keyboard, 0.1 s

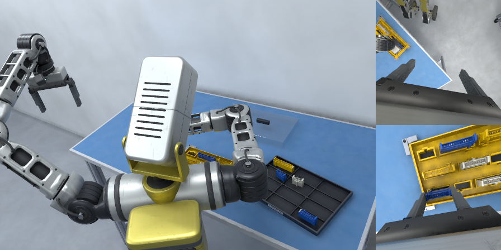R -192 872 985, 15 97 21, 81 0 -59, 58. L -502 487 902, 0 100 0, -100 0 -3, 110. Base. Camera 927, -10 57 81, 99 17 0

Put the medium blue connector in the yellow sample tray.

R> d1 f4 x10
